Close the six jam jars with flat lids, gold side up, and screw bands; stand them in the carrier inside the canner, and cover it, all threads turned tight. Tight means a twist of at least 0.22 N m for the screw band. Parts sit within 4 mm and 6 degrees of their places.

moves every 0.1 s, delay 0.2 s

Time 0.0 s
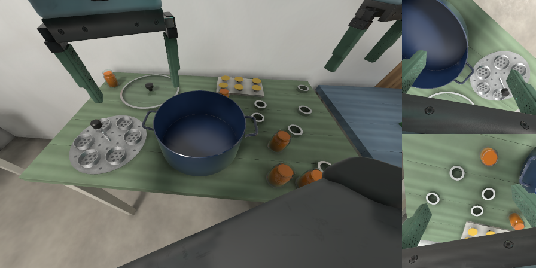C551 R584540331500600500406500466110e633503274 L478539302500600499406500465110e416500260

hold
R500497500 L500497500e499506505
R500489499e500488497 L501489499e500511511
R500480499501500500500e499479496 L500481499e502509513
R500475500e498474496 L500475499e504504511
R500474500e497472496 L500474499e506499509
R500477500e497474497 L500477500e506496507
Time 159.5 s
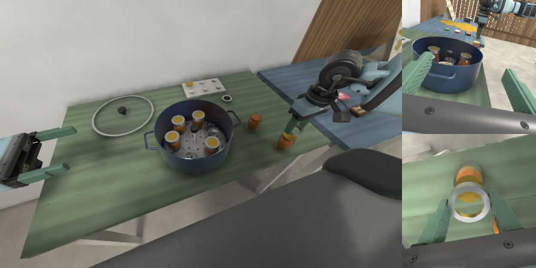C551 R586601335501600500407501463052e641544282 L429571297594500535535500406095e367562202

R503516503490500504500
R502516503489500505500
R501511502492500504500
R499506499496500502500
R499503496
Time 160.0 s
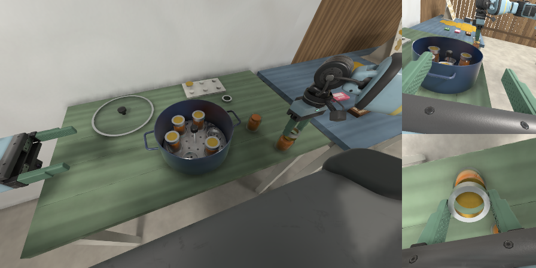C551 R586607336495599487408490463052e639544285 L429571297594500535535500406095e367562202

R498500494
R498500494
R498502496502500499500
R499503499505500498500
R500504500507500497500
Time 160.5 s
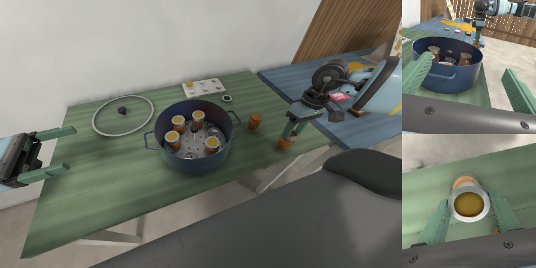C551 R586608334494599486408489463052e640544285 L429571297594500535535500406095e367562202

R501504501508500497500
R500503501508500497500
R501503501506500497500
hold
hold
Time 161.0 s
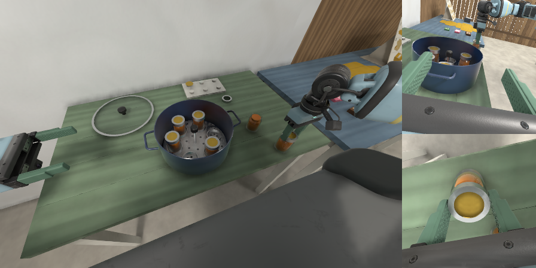C551 R586610335500600499407499462052e641545282 L429571297594500535535500406095e367562202

R501503501500523500500
R501503501500546500500
R501504501500556499500
R501504501500556499500
R501504501500556500500
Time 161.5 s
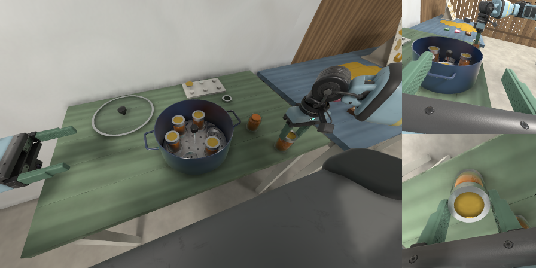C551 R586610335500600500400500504052e641545282 L429571297594500535535500406095e367562202

R501504501500556500500
R501504501500556499500
R501504501500557499500
R501504501500557500500
R501504501499556500500
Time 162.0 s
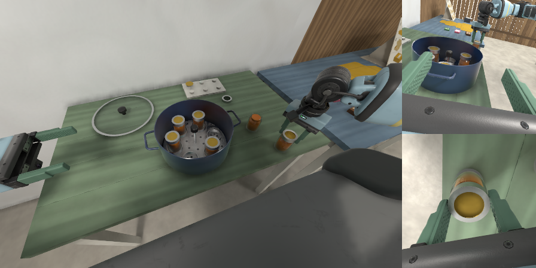C551 R585610335500600501453500588052e641546282 L429571297594500535535500406095e367562202

R501504501499556500500
R501505501500556500500
R501505500500556500500
R501505500499556500500
R501505500499557500500
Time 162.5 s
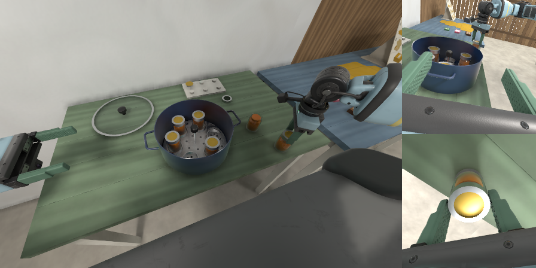C551 R585610335500600501551499586052e641546282 L429571297594500535535500406095e367562202

R501505500500557500500
R501505500500556500500
R501505500499556500500
R501505500499556500500
R501505500500556500500
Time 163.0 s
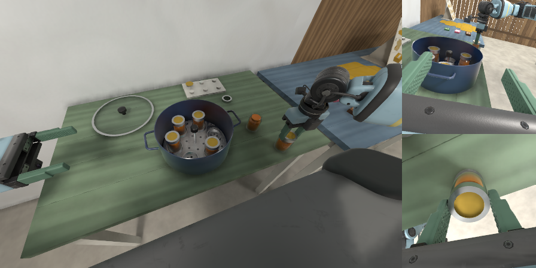C551 R585610335501600501600499499052e641546282 L429571297594500535535500406095e367562202

R501505500500556501500
R501505500500556501500
R501505500500557500500
R501505500499557500500
R501505500500556501500e501499500
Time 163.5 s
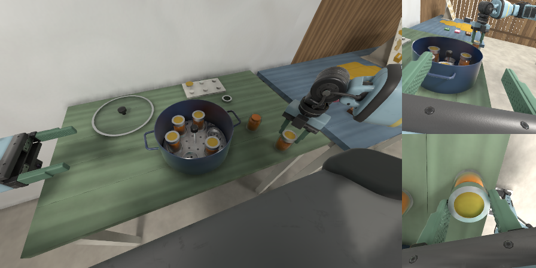C551 R586610335501600501551500414052e641546282 L429571297594500535535500406095e367562202

R501505500500552500500e501497499
R501505500500533500500
R501504500500513500500
hold
hold
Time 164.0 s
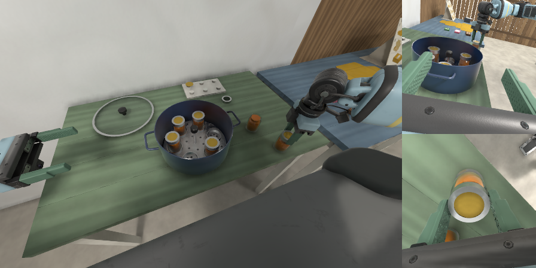C551 R586611335500600500473500404052e641546283 L429572297594500535535500406095e367563203

R501496500500496500500
R501487500500490500500
R498473500500478500500
R493465498500465500500
R485460498500456500500
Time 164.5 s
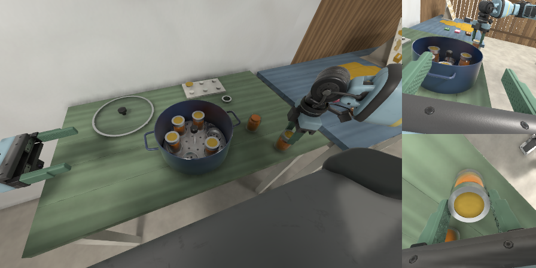C551 R586608335500600500483500402052e641546282 L429572297594500535535500406095e367562202

R478461496500451500500
R471466495500450500500
R467472494500450500500
R463476493500450500500e482493527
R460479492500450500500
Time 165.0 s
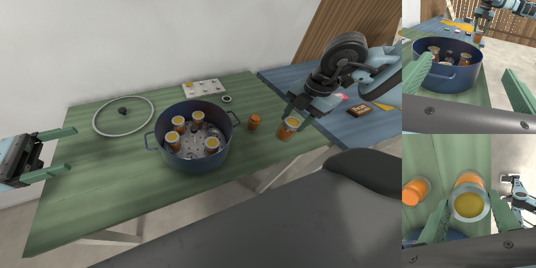C551 R575588333500600500563500422052e636544290 L429572297594500535535500406095e367562202

R459482492500450500500
R458485492500450500500 L502500500
R457487493500451500500 L512502503
R457488492500451500500e468494528 L526505507
R457489492499450500500e464492527 L541507511
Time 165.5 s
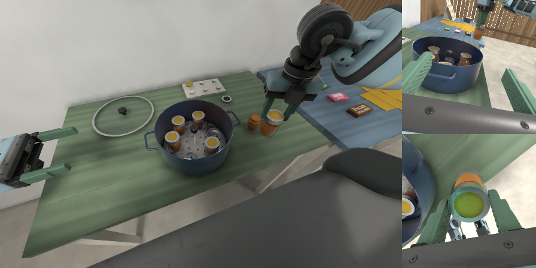C551 R553578329500600501600500505052e622541306 L430572298594500535535500406095e367563203

R457489492499450500500e463493525 L552508513
R457489492500450501500e460495523 L557509514
R456489492500450501500e461487519 L558508515
R457490492500450500500e460484516 L559508516
R456489492500451500500e460481513 L559505517
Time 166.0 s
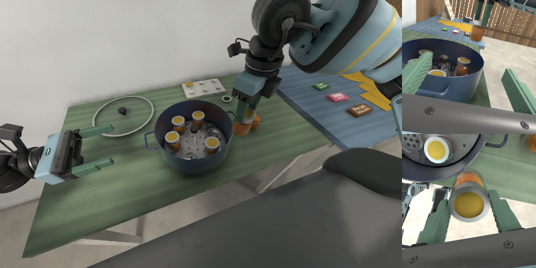C551 R529572324500600500555500584052e601536319 L455576304594500535535500406095e372571217

R456492492500451500500e459485511 L559505518
R457492492500450501500e458490509 L557503519
R458493492500452501500e459495507 L551500519
R461497493500456500500e462490504 L543500516
R471501494500466500500e473491502 L530500512
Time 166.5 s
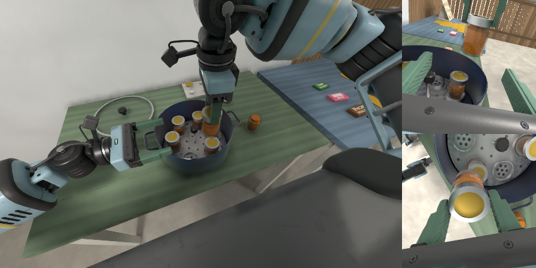C551 R505567320500600500466500594052e578529325 L486578314594500535535500406095e383576241

R482504496500477501500e484498501 L519500507
R492504498500488501500e493502501 L509501504
R498501500500496500500e498500500
L500500500
hold
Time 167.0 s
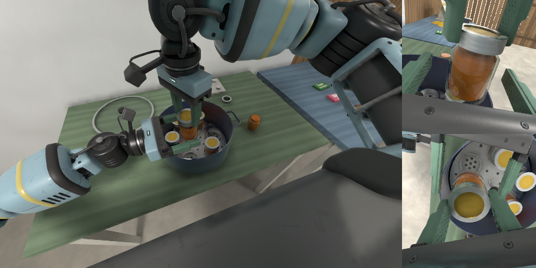C551 R494569318500600501427500569052e569528325 L498579318594500535535500406095e389576248

L500500500500500500474
L500500500
hold
hold
L500500499500500500472
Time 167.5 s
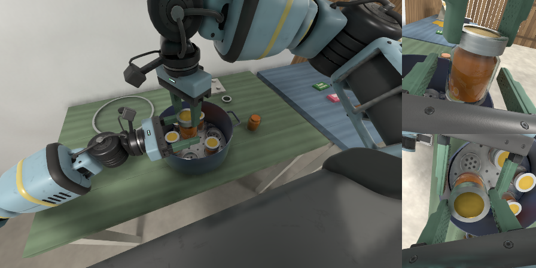C551 R494569318500600501427500569052e570528325 L498579318594500535535500406069e389576248

hold
L500500500
hold
R500499500500503500500
R500499500500520500500
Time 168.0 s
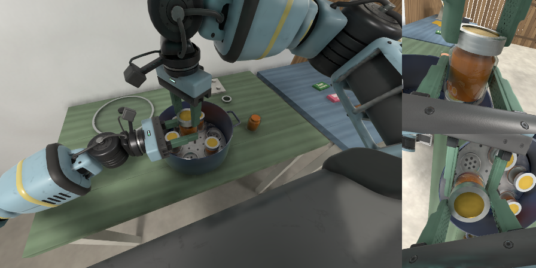C551 R494569318500600501427500569052e570528325 L498579318594500535535500406053e389576248

R500500499499539500500
R500500499499548500500
R500500499500550500500e500492498
R500499500500550500500
R500499500500549500500
